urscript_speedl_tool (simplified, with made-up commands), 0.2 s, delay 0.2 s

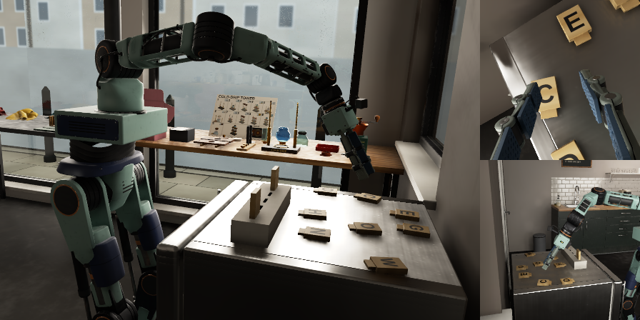R 355 258 1083, 46 85 -25, -53 4 -85, 54. Base. Camera 1205, 1 22 98, 100 -4 0

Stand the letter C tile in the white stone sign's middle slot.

speedl(in_tool([0.039, -0.054, 0.061, -0.08, -0.48, 0.10]), a=5)
rq_move(156)
set_base([0.000, 0.000, 0.00])
